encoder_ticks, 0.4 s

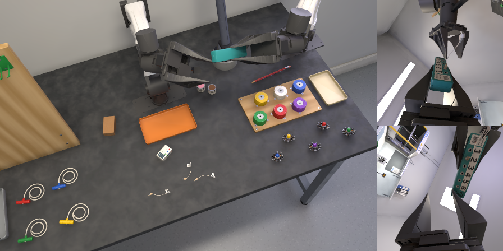R joints -5 -66 158 -32 53 52, 271 -188 1138, 74 54 41, -68 55 49, 52. L joints 49 -3 125 -55 56 60, 248 -107 1149, 7 -94 33, 71 -18 -68, 29. Camera 802 -421 1863, -48 14 -87, 38 92 -6
1987,1293,3843,1681,2646,2642,52,2601,2008,3469,1420,2680,2731,29

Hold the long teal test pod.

1893,1461,3744,1814,2663,2348,52,2593,2146,3227,1826,2501,2624,19
